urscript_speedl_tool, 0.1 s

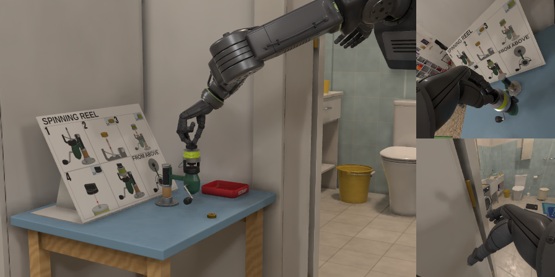R 399 -22 1769, -71 66 27, 33 -2 94, 81, tips 13 -10 103, 18 89 104, 3 90 105, -11 90 102, -24 88 86. L -46 246 1539, -5 100 1, 99 5 -13, 4, tips 13 -31 104, 20 -47 106, 5 -48 105, -8 -34 55, -18 -33 49. Base. Camera 437, 0 16 99, 100 0 0

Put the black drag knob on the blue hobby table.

speedl(in_tool([0.000, 0.000, 0.000, 0.00, 0.00, 0.00]), a=5) # right
rq_move(0) # right
set_thumb([0.000, 0.000, 0.000]) # right
set_index([0.000, 0.000, 0.000]) # right
set_middle([0.000, 0.000, 0.000]) # right
set_ring([0.000, 0.000, 0.000]) # right
set_little([0.000, 0.000, 0.000]) # right
speedl(in_tool([0.013, 0.008, 0.004, 0.00, -0.02, -0.31]), a=5) # left
rq_move(255) # left
set_thumb([0.000, 0.000, 0.000]) # left
set_index([0.000, 0.011, -0.002]) # left
set_middle([0.000, 0.000, 0.000]) # left
set_ring([0.000, 0.000, -0.014]) # left
set_little([0.000, 0.000, 0.000]) # left
set_base([0.000, 0.000, 0.00])
